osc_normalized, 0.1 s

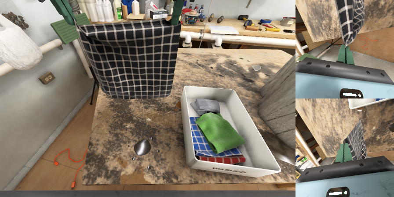R 580 -81 403, 39 0 -92, -92 8 -39, 2. L 584 230 401, 38 1 -92, -87 35 -35, 2. Base. Head 0 47. Camera 185 0 482, 68 0 -73, 0 -100 0

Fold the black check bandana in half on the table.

[0.016, 0.001, 0.000, 0.018, 0.001, -0.049, 1.00, 0.019, 0.002, -0.001, 0.042, -0.004, -0.097, 1.00, 0.000, 0.000, 0.000, 0.000, 0.000]
